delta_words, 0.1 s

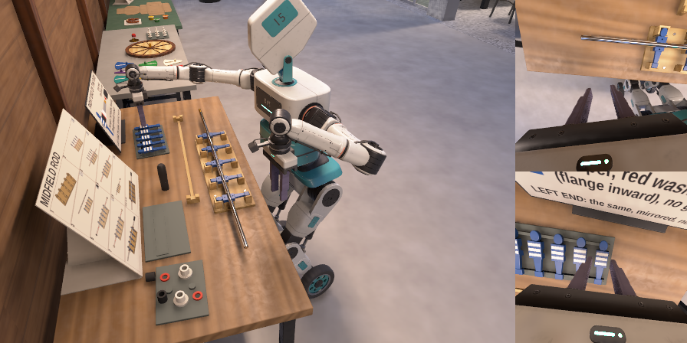R -586 938 1734, 1 100 0, -31 1 95, 43. L 56 807 1000, 0 100 0, -48 0 88, 44. Base. Camera 994, -1 59 81, 100 2 0

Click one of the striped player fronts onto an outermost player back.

R down 12 tipaway 0 L right 0 B500500500
